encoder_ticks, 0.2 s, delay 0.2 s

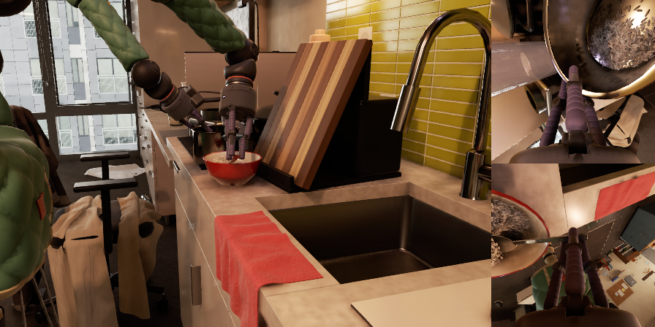R joints -19 56 13 62 -39 84 13, 579 -77 1010, -21 -46 -86, 47 -82 33, 19. L joints 9 -4 64 87 -135 27 76, 588 286 1005, 70 21 -68, -34 -74 -58, 14. Torso joints 303. Camera 353 -933 1205, 27 93 -24, 96 -28 0
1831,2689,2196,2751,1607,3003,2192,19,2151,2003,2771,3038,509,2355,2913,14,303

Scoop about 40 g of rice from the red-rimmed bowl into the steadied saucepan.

1883,2542,2253,2885,1653,2727,2146,0,2147,2011,2768,3038,521,2370,2902,7,303
